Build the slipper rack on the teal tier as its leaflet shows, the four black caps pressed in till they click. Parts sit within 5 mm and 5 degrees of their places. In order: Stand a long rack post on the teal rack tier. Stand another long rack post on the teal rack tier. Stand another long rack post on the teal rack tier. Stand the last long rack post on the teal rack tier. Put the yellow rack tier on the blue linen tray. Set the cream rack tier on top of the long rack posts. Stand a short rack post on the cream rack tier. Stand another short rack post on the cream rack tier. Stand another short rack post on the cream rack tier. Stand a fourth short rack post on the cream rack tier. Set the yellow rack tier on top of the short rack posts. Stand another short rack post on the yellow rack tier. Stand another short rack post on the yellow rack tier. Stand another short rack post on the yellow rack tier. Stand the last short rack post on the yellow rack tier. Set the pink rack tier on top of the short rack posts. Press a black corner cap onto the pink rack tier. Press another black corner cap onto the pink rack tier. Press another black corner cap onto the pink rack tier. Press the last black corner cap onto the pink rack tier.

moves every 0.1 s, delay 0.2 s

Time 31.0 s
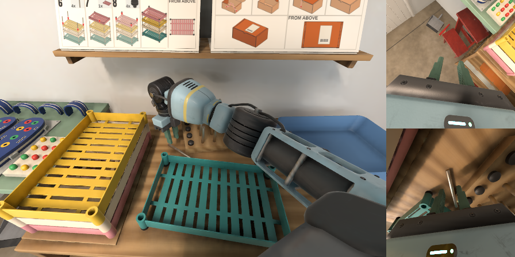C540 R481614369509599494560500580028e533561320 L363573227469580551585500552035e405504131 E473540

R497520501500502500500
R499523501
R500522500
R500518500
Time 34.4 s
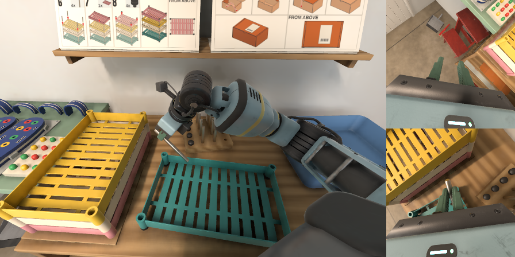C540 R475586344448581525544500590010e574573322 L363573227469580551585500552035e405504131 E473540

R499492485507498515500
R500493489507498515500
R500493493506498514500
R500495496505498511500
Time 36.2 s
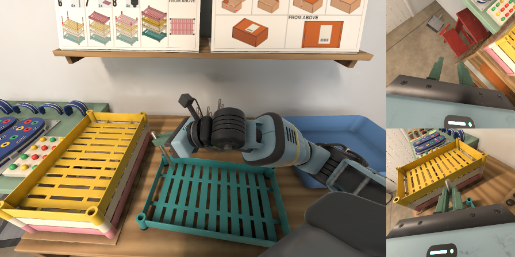C540 R475580333418546535539500592010e591585312 L363573227469580551585500552035e405504131 E473540

R499496510505500511500
R498497511504500511500
R498498513504500510500
R498498515504501510500
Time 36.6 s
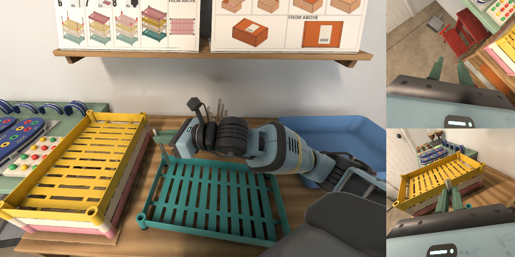C540 R475578336412530537538500592010e595589308 L363573227469580551585500552035e405504131 E473540

R498499518504501509500e500506495
R497502519503501508500e499503497
R498506518e499501499
R499510514500500502500
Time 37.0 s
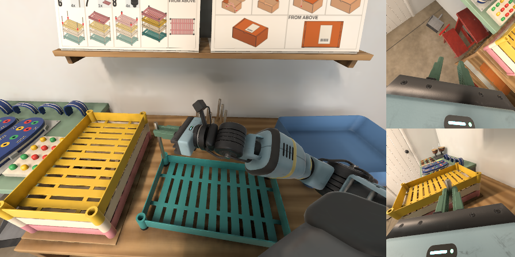C540 R474577343409515539539500592010e595593304 L363573227469580551585500552035e405504131 E473540

R499510508
R500508502
R500507500
R500506500
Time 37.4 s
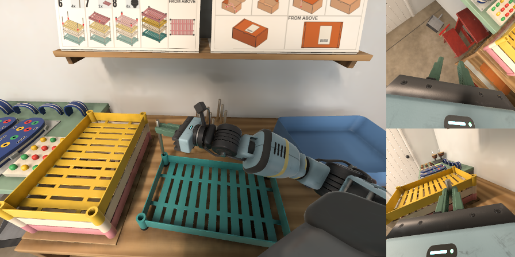C540 R473581349408510539539500592010e595593304 L363573227469580551585500552035e405504131 E473540

R500507500
R500511500500500499500
R499514500e498508495
R499517501e497510494
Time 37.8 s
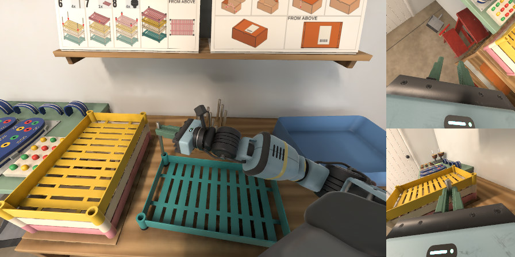C540 R473583349408509539539500592010e595594303 L363573227469580551585500552035e405504131 E473540

R499519501
R500519501
R500518501
hold
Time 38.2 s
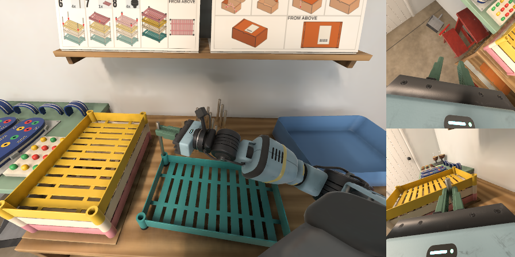C540 R473583349408506539539499592011e594597302 L363573227469580552585500552035e405504131 E473540

hold
hold
R500508500499500498500
R501502500500500499500
R501500500
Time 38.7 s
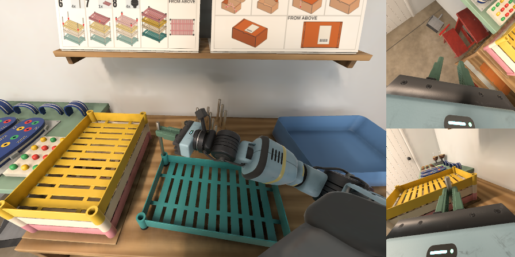C540 R473584349408506539539499592010e594597301 L363573227469580552585500552035e405504131 E473540

R502499500
R503498499500500500500
hold
hold
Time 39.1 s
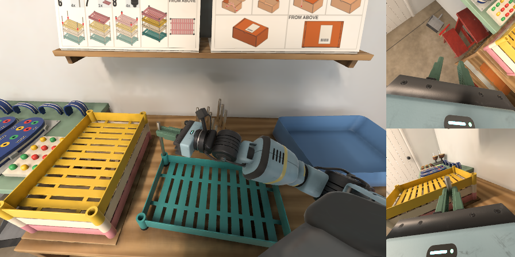C540 R474584349408507539539499592010e595597301 L363573227469580551585500552035e405504131 E473540

R501500500
hold
R500500500
hold
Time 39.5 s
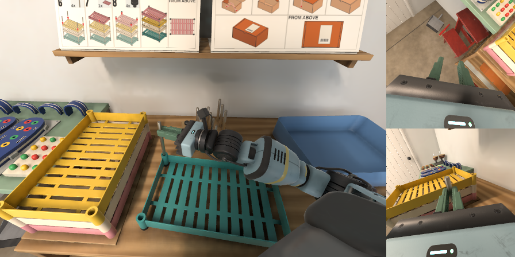C540 R474583348408506539539499592010e595597300 L363573227469580551585500552035e405504131 E473540

R500502500
R500504500
R500506500e498505495
R500508500e498507494
R500510499e499506495
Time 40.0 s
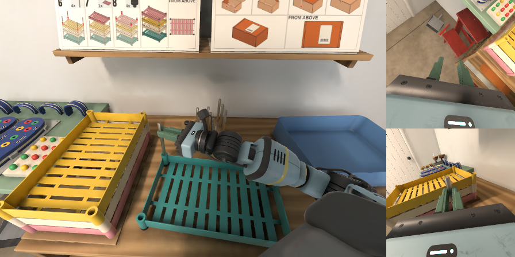C540 R474584348408506539539499592010e595597300 L363573227469580551585500552035e405504131 E473540

R500509499e500503497
R500507499
R500506500
hold
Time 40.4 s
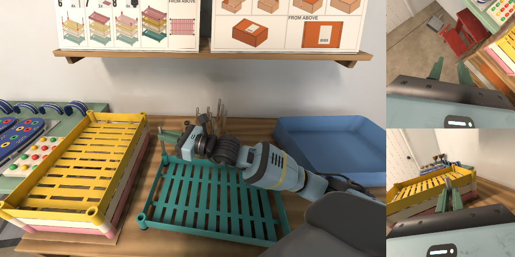C540 R474588348408506539539499592010e595600298 L363573227469580551585500552035e405504131 E473540

hold
hold
R500501499500500500518
R502502499
R509501496
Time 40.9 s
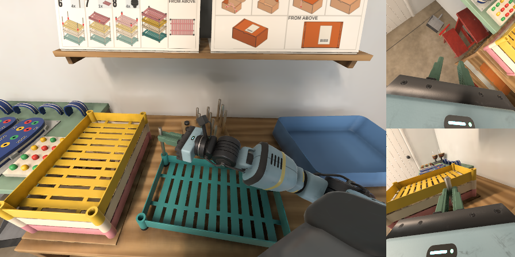C540 R474589349408506539539499592010e595600298 L363573227469580551585500552035e405504131 E473540

R518499493499500500500
R524498491
R526498491
R523500496499500499500
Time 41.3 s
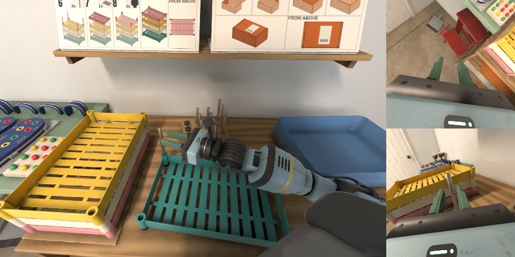C540 R478589347408506539539499592028e599600296 L363573227469580551585500552035e405504131 E473540

R519502502499499498500
R515502507
R511503509499500499500
R506503506499500499500
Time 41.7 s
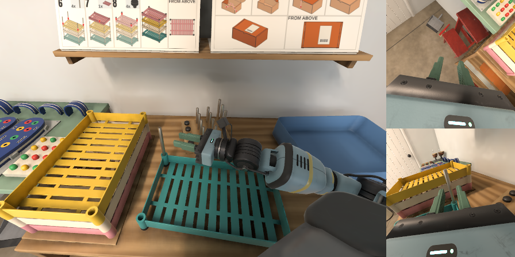C540 R489589345408508538539500592028e609594293 L363573227469580551585500552035e405504131 E473540

hold
hold
hold
R500497500 L500498500
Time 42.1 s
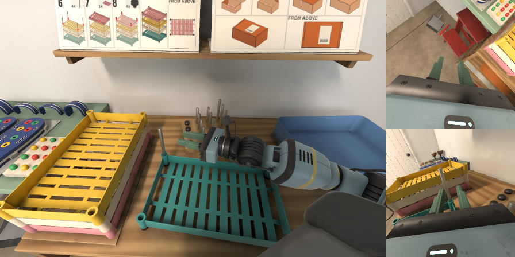C540 R491590347408509538538500592028e612590295 L363573227469580551585500552035e405504131 E473540

R500491500e497500496 L500492500e501493499
R499482500501500500500e494499491 L500483500501500500500e501483499
R499475500e492496489 L500476499e501477499
R500472500e491495489 L500472500e501476498
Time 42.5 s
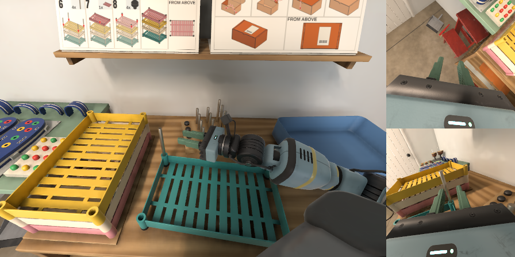C540 R491589348408509538538500592028e611592295 L363572228469580552585500552035e405505131 E473540

R500473500e492493490 L500474500e500477498
R500476500e493490492 L500477500e499479498
R500479500501500501500e494488493 L500480500500500500500e498481498
R500481500e494487493 L500481500e497482498
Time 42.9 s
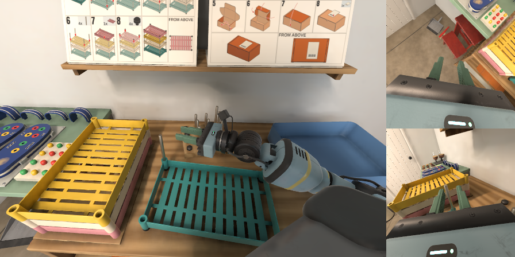C540 R489587351408509538538499592028e606600293 L361571230469579552585499552035e404505133 E473540

R500481500500500500500e493487492 L500481500e496482498
R500482500e492487491 L500481500e495482498
R500486500e493486490 L500485500e493483498
R500494500499500499500e494488489 L500492500e490487500
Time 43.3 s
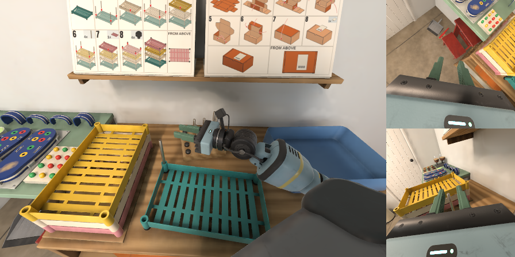C540 R487588355408508538538499592028e602604294 L359572234469579552585500552035e401507136 E473540

R500502500498500499500e495497491 L500500500499500500500
R500505500
hold
L500497500500500500500
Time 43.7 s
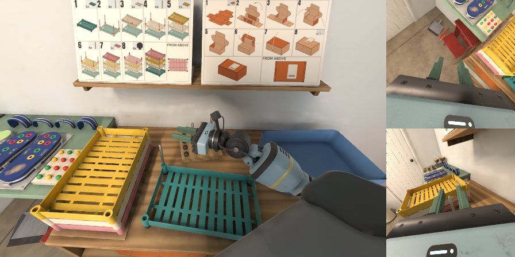C540 R485595358408510538538500592028e597607294 L357578238469580551585500552035e396509140 E473540

R500497500
R502499502
R509502506500502498500
R518507512498505495500
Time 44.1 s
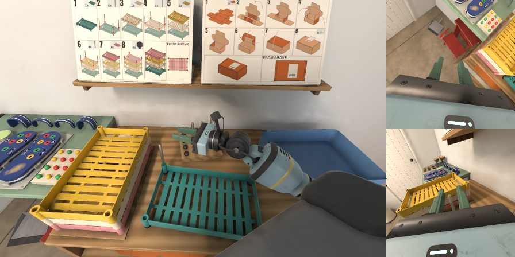C540 R485594358408510538538500592028e597608293 L357577238469580551585500552035e395509140 E473540

R528513518496508492500
R536517523495510490500
R540519526495511489500
R542520527494512489500
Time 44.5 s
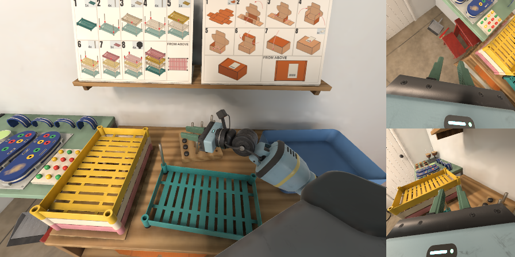C540 R495598364413519545546500589028e600607292 L357577238469580551586500552035e395509140 E473540

R543520527493513489500
R543519526492513490500
R543519526492512490500
R541518526492512490500
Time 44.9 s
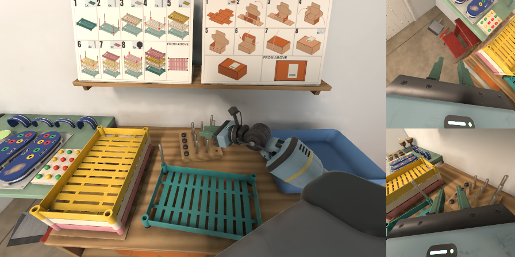C540 R511606374425535556559500580028e606604290 L357577238469580551586500552035e395509140 E473540

R538517525492511491500
R530515521493510493500
R517512517495507496500
R506509512498504498500
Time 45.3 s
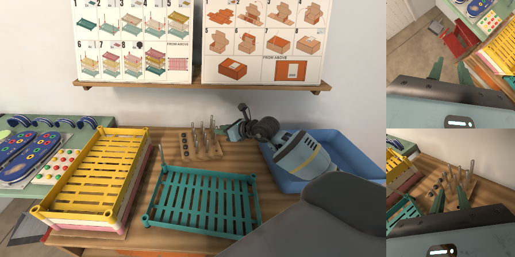C540 R530614386443553562574500568028e609600292 L357577238469580551586500552035e395509140 E473540

R501505506499501499500
hold
hold
hold
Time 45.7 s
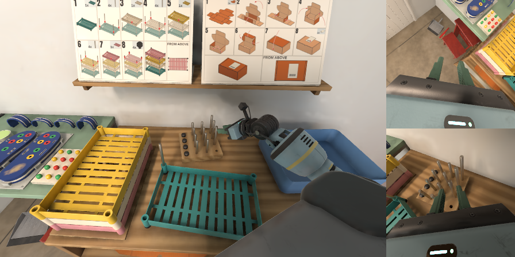C540 R533618391447557563577500564028e607600294 L357577238469580551586500552035e396509140 E473540

R497503505
R493507511
R489511515
R488514515
R488514513
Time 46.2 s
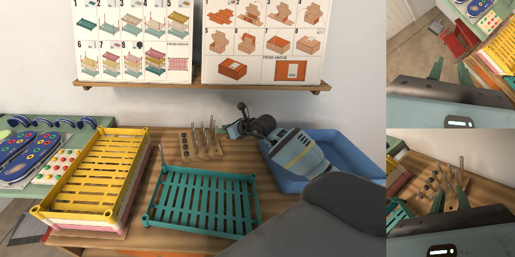C540 R532619393447557563577500564028e605601296 L357577238469580551585500552035e395509140 E473540

R490511511
R495506507
hold
hold
